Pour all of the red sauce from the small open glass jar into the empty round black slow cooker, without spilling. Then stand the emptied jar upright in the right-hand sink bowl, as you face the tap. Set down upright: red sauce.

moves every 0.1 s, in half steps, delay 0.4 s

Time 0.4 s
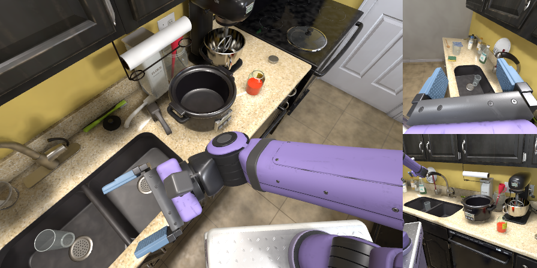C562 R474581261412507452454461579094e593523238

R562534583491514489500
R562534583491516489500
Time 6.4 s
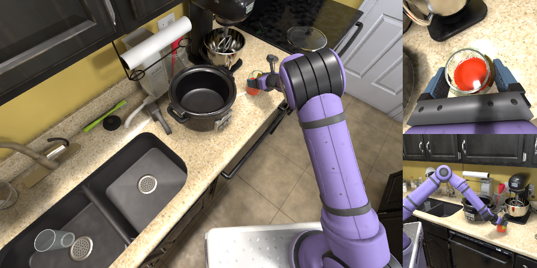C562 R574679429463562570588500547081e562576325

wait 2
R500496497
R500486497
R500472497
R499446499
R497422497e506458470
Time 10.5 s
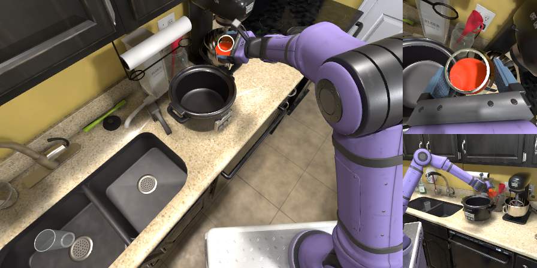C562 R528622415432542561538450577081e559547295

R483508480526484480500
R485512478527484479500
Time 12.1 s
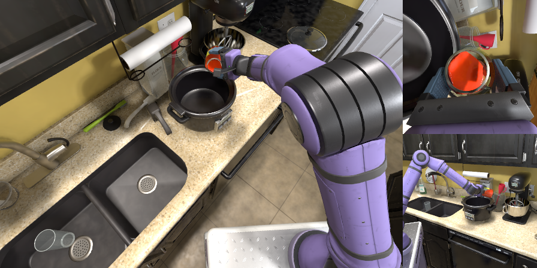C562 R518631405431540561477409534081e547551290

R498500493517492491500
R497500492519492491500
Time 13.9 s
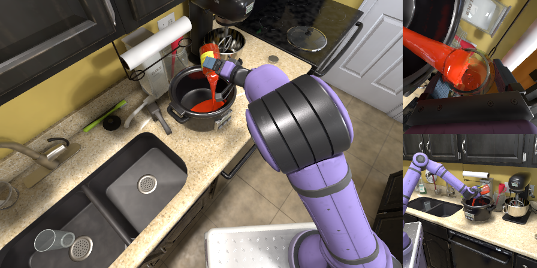C562 R515632400427524564447421470081e535556286

R501470487529496494500
R502470486532498494500
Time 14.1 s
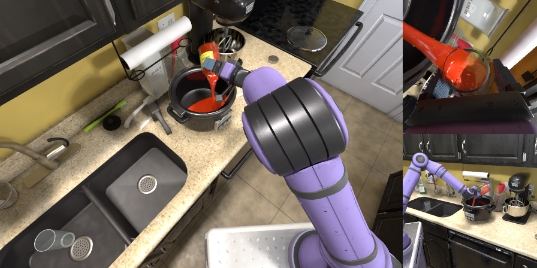C562 R514631399427521565446425463081e534557285

R501472484531498496500
R499474486528498496500
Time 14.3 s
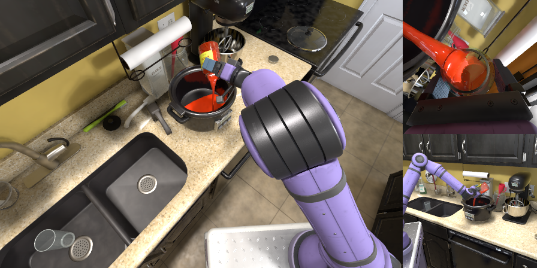C562 R514628398426516566444431454081e533557284

R502478489527500494500
R502484491520500496500e484510494
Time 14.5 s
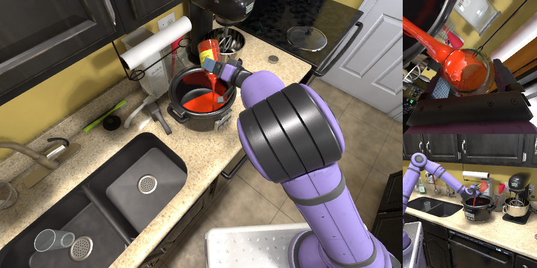C562 R514625397425510566443438446081e532557283

R501490493513500498500
hold
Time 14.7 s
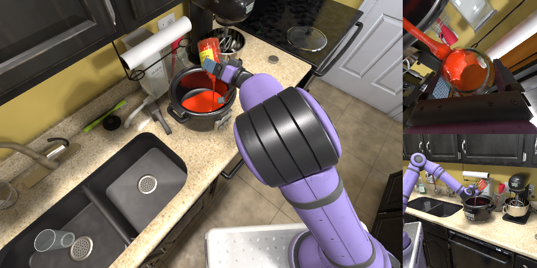C562 R514623396425506566443444440081e531557281

hold
hold
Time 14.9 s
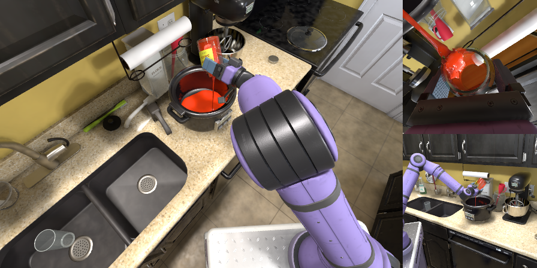C562 R514621394425500566442452434081e530557281

hold
hold
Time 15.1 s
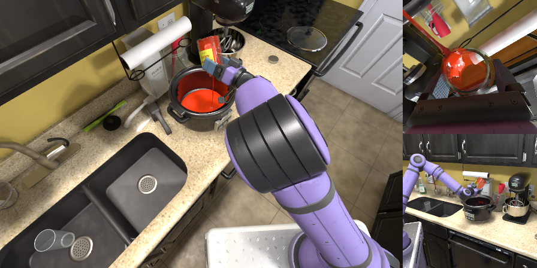C562 R514619394425497566441458431081e528558280

hold
hold
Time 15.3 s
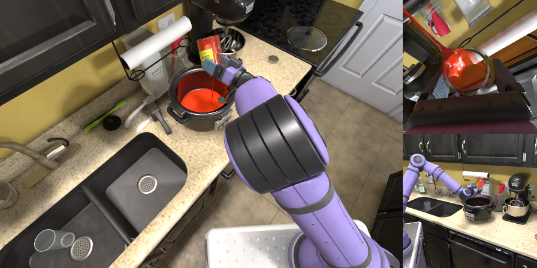C562 R514619394425496566441458431081e528558280

hold
hold
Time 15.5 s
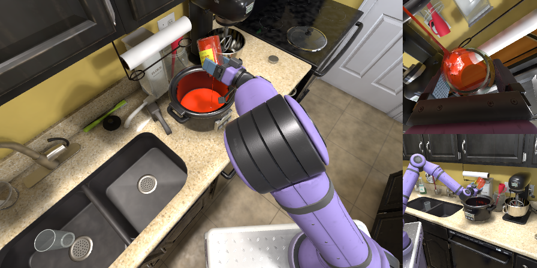C562 R514619394425496566441458431081e528558280

hold
hold
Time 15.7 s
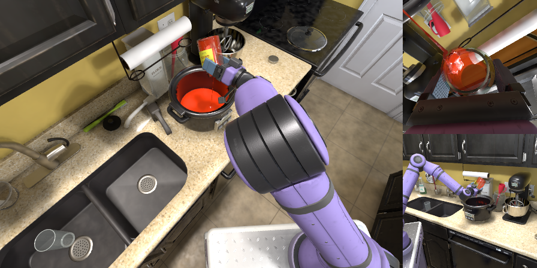C562 R514619394425496566441458431081e528558280

hold
hold
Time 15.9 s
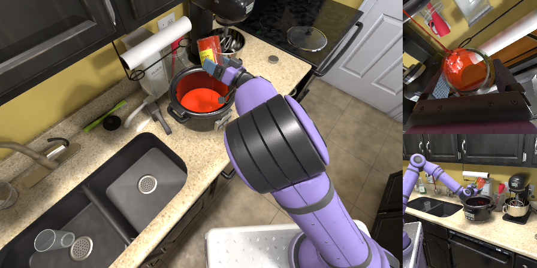C562 R514619394425496566441458431081e528558280

hold
hold
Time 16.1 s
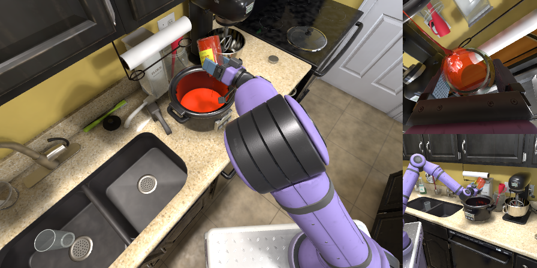C562 R514619394425496566441458431081e528558280

hold
hold
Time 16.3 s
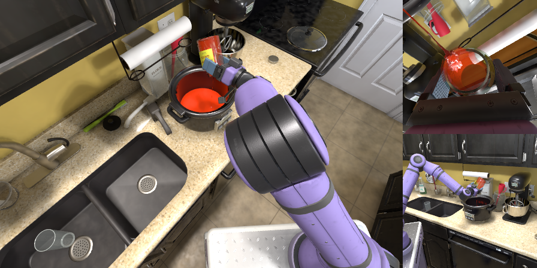C562 R514619394425496566441458431081e528558280

hold
hold
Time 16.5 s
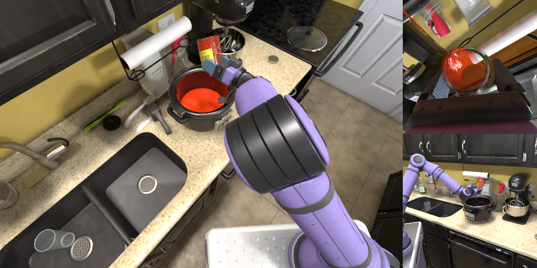C562 R514619394425496566441458431081e528558280

hold
hold
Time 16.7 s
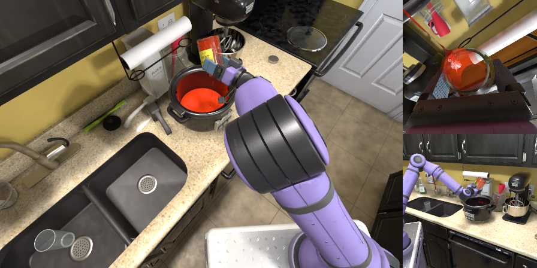C562 R514619394425496566441458431081e528558280

hold
hold
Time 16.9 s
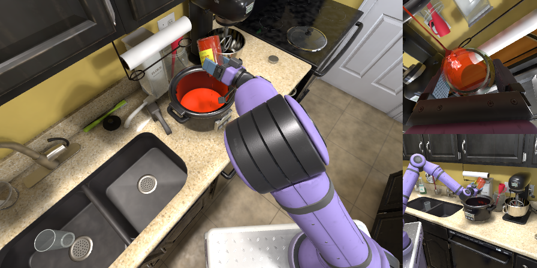C562 R514619394425496566441458431081e528558280

hold
hold
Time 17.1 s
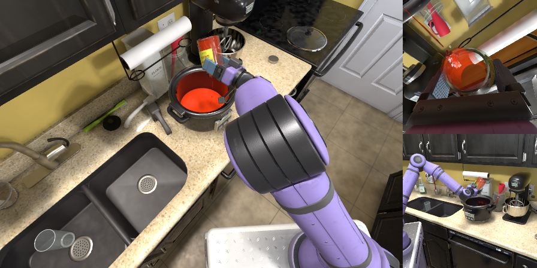C562 R514619394425496566441458431081e528558280

hold
hold
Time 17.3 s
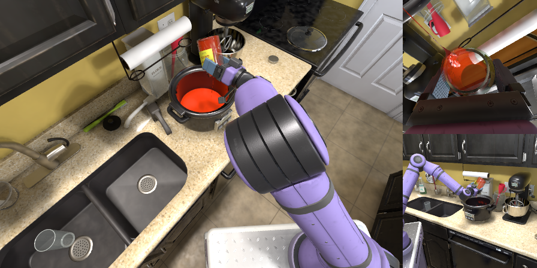C562 R514619394425496566441458431081e528558280

hold
hold
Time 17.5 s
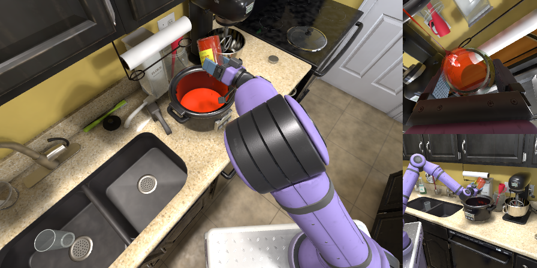C562 R514619394425496566441458431081e528558280

hold
hold
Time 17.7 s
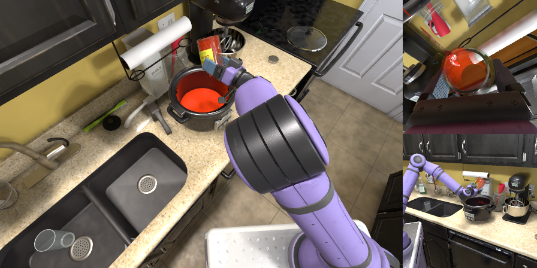C562 R514619394425496566441458431081e528558280

hold
R500496497496500502500
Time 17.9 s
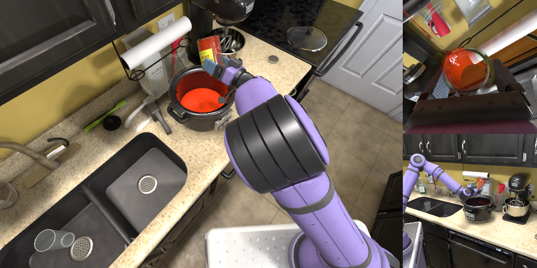C562 R514619394425496566441458431081e528558280

R500498497492500503500
R503498497485500502500
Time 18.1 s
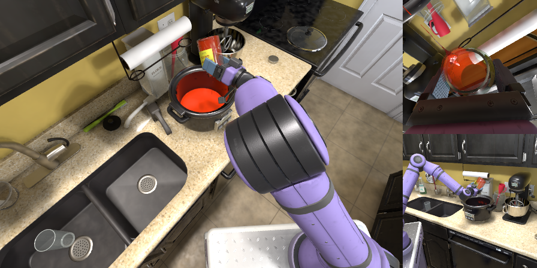C562 R514619394425496566441458431081e528558280

R503500497476500505500
R503498497469500507500
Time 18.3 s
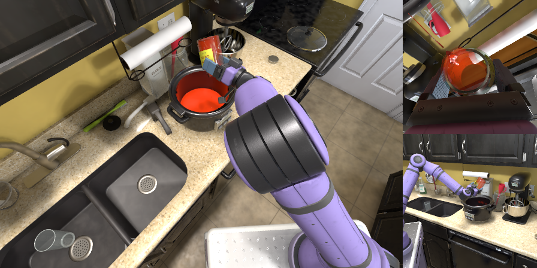C562 R514619394425496566441458431081e528558280

R501500499466502507500
R501500499466504507500
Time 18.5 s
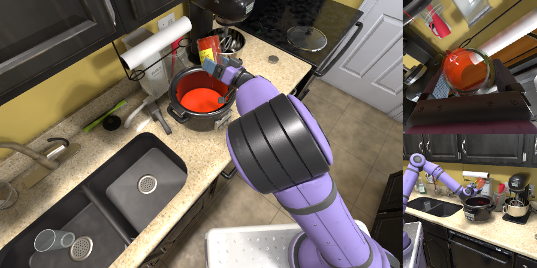C562 R514619394425498566441455432081e529558280

R501500496465504509500
R501498496465504509500
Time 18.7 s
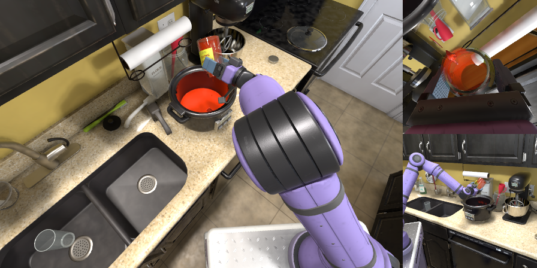C562 R514620393425503566442448437081e531555279

R500498497465506509500
R503498497467508510500
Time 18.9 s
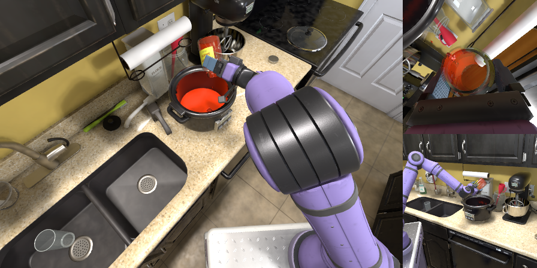C562 R514620394425509566443439445081e534553279

R503500497467510513500e517488496
R503498497468510514500
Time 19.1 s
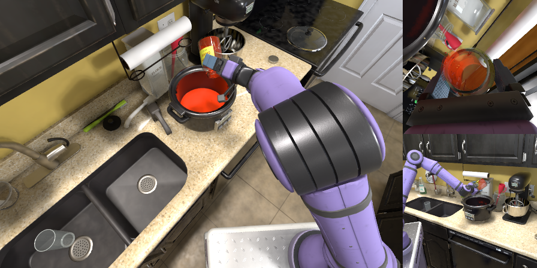C562 R514621394426516565445430454081e537550278

R498498496468510514500
R498498493468510514500
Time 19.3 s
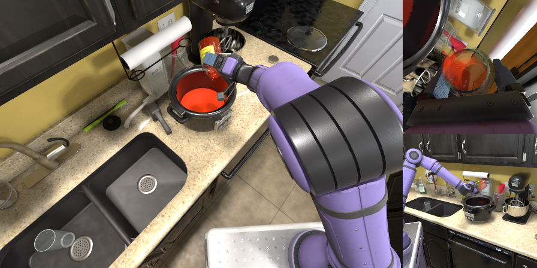C562 R514621394427522564446423466081e540548277

R494498489470510516500
R480500474468510517500
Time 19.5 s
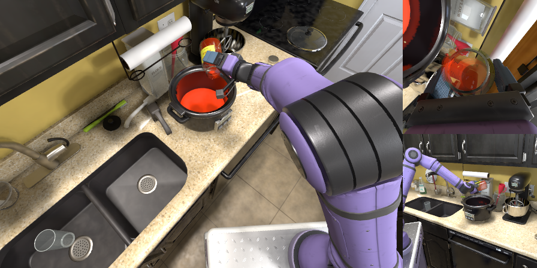C562 R515621393428526564448418475081e543546277

R467500459468508517500
R452498443470506519500
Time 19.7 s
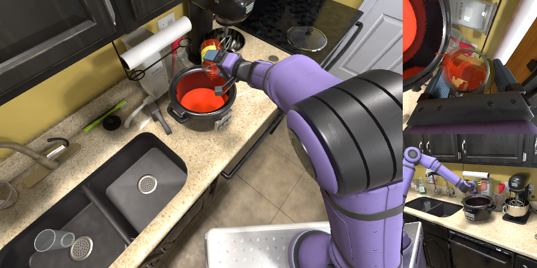C562 R514621393429532563453412491081e545545277

R440498429471504520500
R431498421471502520500
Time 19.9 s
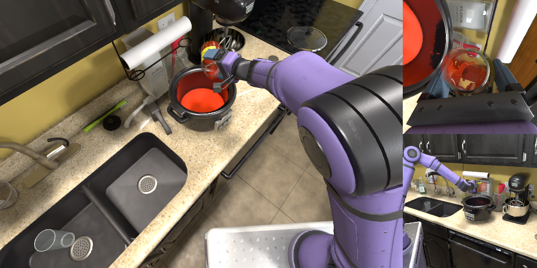C562 R514622392430535562458409504081e547543276

R428498419473500518500e505486464
R426500415473500518500
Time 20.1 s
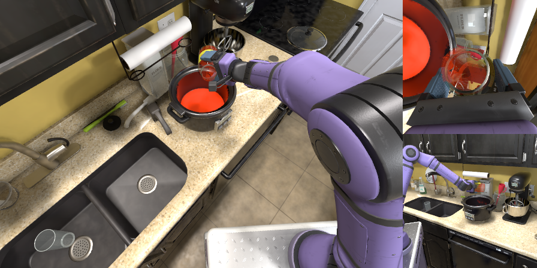C562 R510622388429538560465408517081e549541274

R426498415470502519500
R428500419471502517500
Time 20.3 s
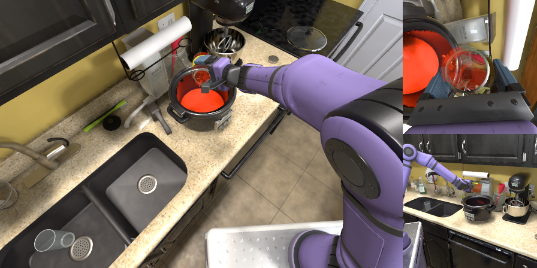C562 R504622381427539556472408528081e551539270

R426498417472500516500
R426498417474500514500
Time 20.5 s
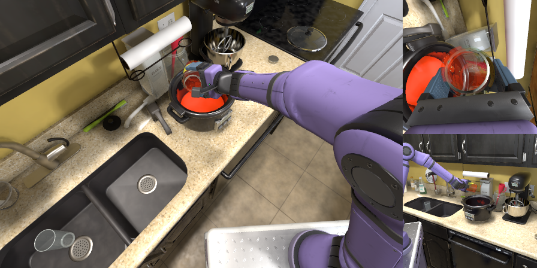C562 R496622372425540552479410538081e552537266

R428498416472500516500
R428500416471500514500
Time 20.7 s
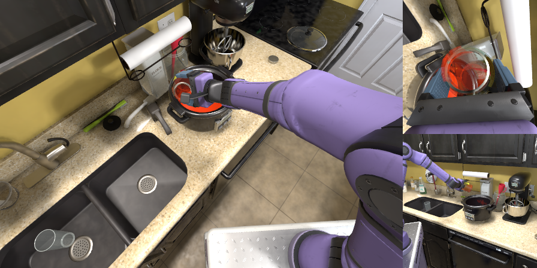C562 R487623363422541548485414549081e553536263

R428500416471500511500
R426502417472502510500
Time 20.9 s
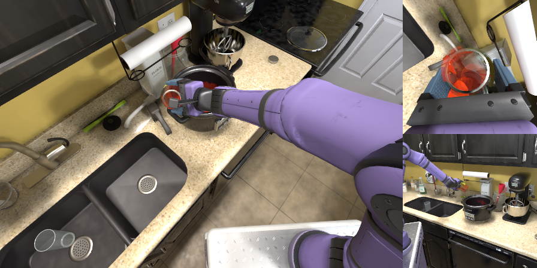C562 R479623354420541544491419558081e553535260

R426504417471502511500
R427512420469500510500
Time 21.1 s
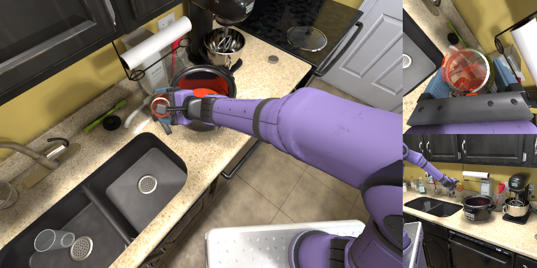C562 R471623345418541540495426567081e553534258

R427522423469500507500
R427536429470502503500e454522494
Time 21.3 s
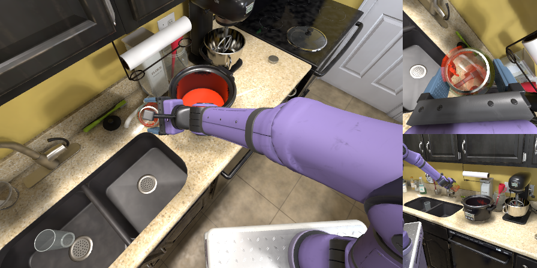C562 R465624339417542536498432573081e553534256

R429546436470504500500
R432558447469506499500
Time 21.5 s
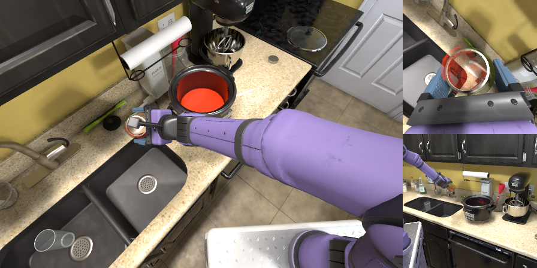C562 R454624327415542531502443582081e551535254

R437570456469508496500
R443582468470508492500
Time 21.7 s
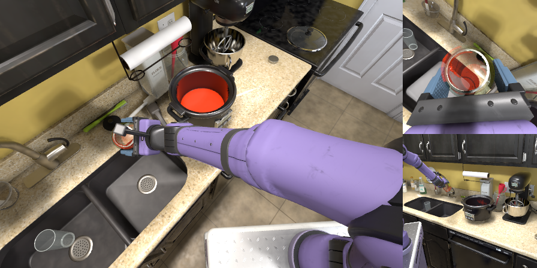C562 R446627319414543526503453588081e548536254

R449590479471510490500
R459592492474512493500
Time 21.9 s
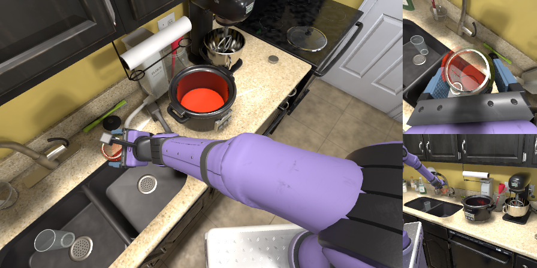C562 R438633312414546522505464593081e542539253

R464596498478510494500
R472598507484508494500
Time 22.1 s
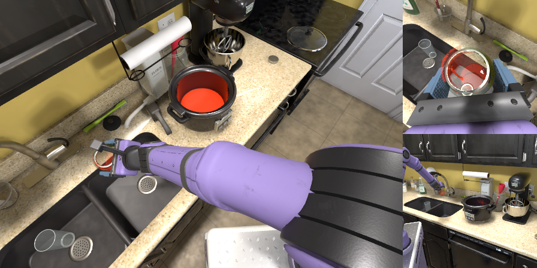C562 R430640308416550519507476597081e535544255

R477598514488506495500
R481586515494504497500
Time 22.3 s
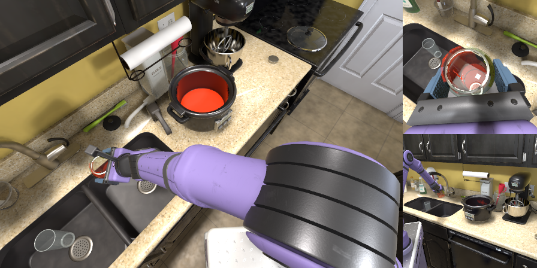C562 R426648305418554516509484598081e529549259

R485572514
R490548508
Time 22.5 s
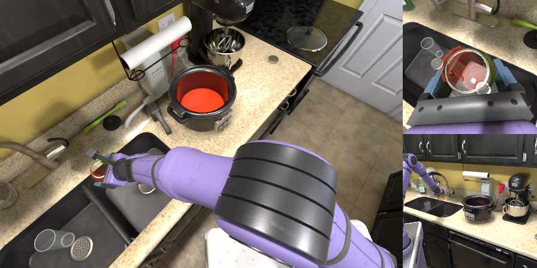C562 R420662305420559514514495599081e522556263

R497528506
R500510500
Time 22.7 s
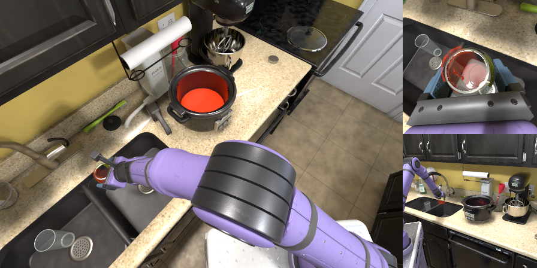C562 R417673307422561513516499599081e516564266

R501500499
hold
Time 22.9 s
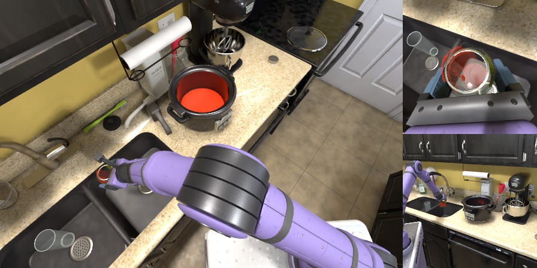C562 R415680308422562513517500599081e511570268

hold
hold
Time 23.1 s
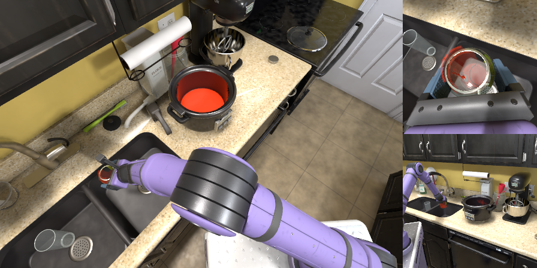C562 R414685309422562513517500599081e509573268

hold
hold
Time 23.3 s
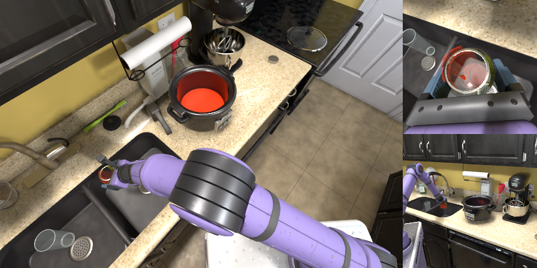C562 R414686309422562513517500599081e508574268

hold
hold
